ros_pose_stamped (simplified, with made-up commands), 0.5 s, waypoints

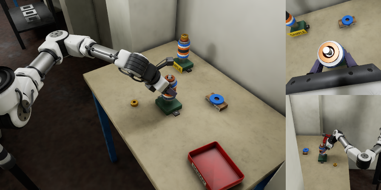R 775 -99 101, 61 -7 -79, -11 -99 0, 56. Base. Camera 307 -588 716, 41 59 -69, 80 -60 -4
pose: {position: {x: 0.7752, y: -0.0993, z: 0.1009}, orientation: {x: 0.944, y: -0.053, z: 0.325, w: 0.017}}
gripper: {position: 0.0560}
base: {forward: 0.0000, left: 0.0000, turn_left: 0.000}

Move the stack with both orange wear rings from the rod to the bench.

pose: {position: {x: 0.7752, y: -0.0987, z: 0.1869}, orientation: {x: 0.944, y: -0.053, z: 0.325, w: 0.017}}
gripper: {position: 0.0460}
base: {forward: 0.0001, left: 0.0000, turn_left: 0.000}
